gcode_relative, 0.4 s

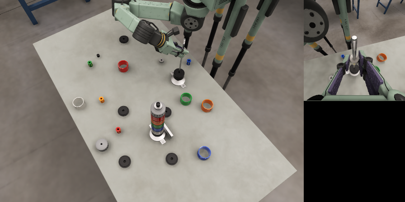R 380 116 254, -68 20 -70, 29 96 0, 23. Base. Camera 870 628 1117, -24 -38 -89, -83 55 -1

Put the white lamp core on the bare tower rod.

G91 G1 X0.2 Y-0.8 Z-73.5 A0.0 B0.0 C0.0 S17.4
